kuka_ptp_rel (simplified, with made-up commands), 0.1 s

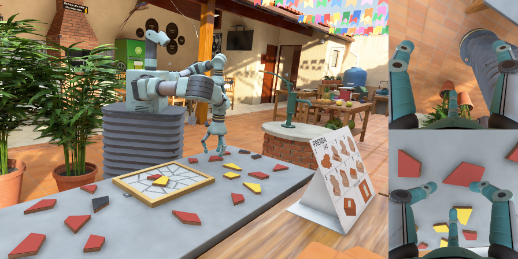R joints 100 45 -112 124 -117 88 -136, 398 -200 56, -3 0 -100, 99 13 -3, 67, tips 0 -42 146, 36 21 147, -36 21 146. L joints 115 58 -91 119 -112 125 -56, 391 281 253, 0 0 -100, 26 -97 0, 142, tips 0 82 147, 71 -41 147, -71 -41 147. Torso joints 311. Base. Camera 370 -1457 454, -6 97 -23, 100 8 6

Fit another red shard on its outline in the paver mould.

R: PTP_REL {A1 -0.38, A2 -1.15, A3 -0.20, A4 -0.11, A5 -0.42, A6 -0.46, A7 -0.84}
R: GRIP(67.4)
